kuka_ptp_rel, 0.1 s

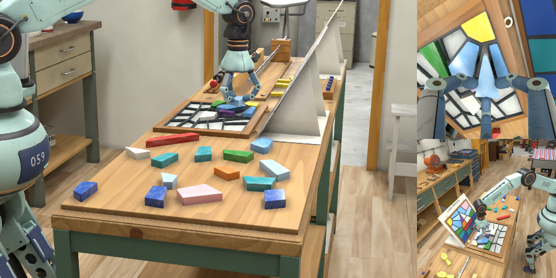R joints -39 53 62 -5 60 96, 489 411 65, 0 -1 -100, 58 -81 1, 32, tips 0 -24 132, 21 12 132, -20 11 132. Torso joints 289. Base. Camera 855 -1368 519, -23 93 -30, 97 25 0

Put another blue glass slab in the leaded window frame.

PTP_REL {A1 -0.16, A2 0.37, A3 0.05, A4 -0.11, A5 -0.51, A6 0.74}
GRIP(17.4)
